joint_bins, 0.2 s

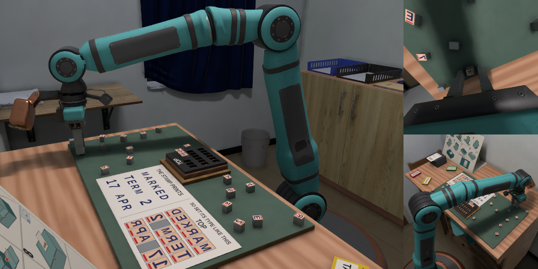R joints 39 9 94 0 77 -2, 595 -434 35, 0 0 -100, 60 80 0, 31. Camera 1077 360 404, -74 -57 -36, -61 79 0

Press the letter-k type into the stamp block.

128 128 128 128 128 128 73
